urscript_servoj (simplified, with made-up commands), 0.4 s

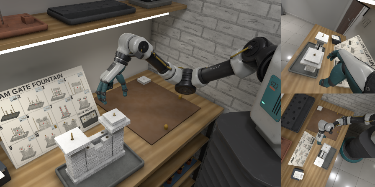R joints 30 37 108 61 -99 3, 498 -307 1050, -13 19 -97, 92 39 -4, 78, tips 15 1 124, 23 93 125, 6 93 125, -10 40 66, -21 39 60. Torso joints 390. Base. Camera 549 431 1575, -17 -81 -56, -98 17 6
servoj([0.5263, 0.6402, 1.8797, 1.0583, -1.7230, 0.0496])
rq_move(48)
set_thumb([0.015, 0.001, 0.124])
set_index([0.023, 0.093, 0.125])
set_middle([0.006, 0.093, 0.125])
set_ring([-0.010, 0.040, 0.066])
set_little([-0.021, 0.039, 0.060])
set_torso([0.390])
set_base([0.000, 0.000, 0.0000])

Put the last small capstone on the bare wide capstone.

servoj([0.2866, 0.9766, 1.8574, 1.1625, -1.4441, 0.1941])
rq_move(47)
set_index([0.023, 0.094, 0.125])
set_middle([0.006, 0.094, 0.125])
set_base([0.000, 0.000, 0.0002])
